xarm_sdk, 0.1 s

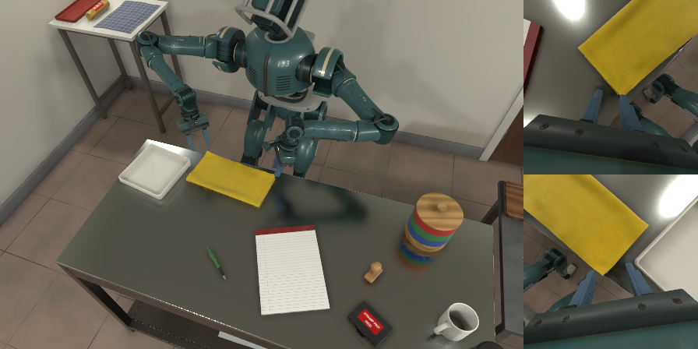R 408 -180 82, 21 25 -95, 79 -62 2, 52. L 413 155 91, 19 -24 -95, -81 -59 -1, 30. Base. Camera 1219 524 1162, -55 -30 -78, -42 91 -5
right.set_servo_cartesian([408.2, -180.2, 81.9, 179.0, -18.9, 52.2])
right.set_gripper_position(405)
left.set_servo_cartesian([413.3, 155.3, 91.1, -179.3, -18.1, -54.0])
left.set_gripper_position(231)
base.move(0.0, 0.0, 0.0)

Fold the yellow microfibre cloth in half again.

right.set_servo_cartesian([418.4, -181.4, 84.8, 179.7, -19.0, 43.0])
left.set_servo_cartesian([428.1, 183.3, 110.2, -179.6, -18.4, -44.9])
base.move(-0.1, 0.1, 0.0)
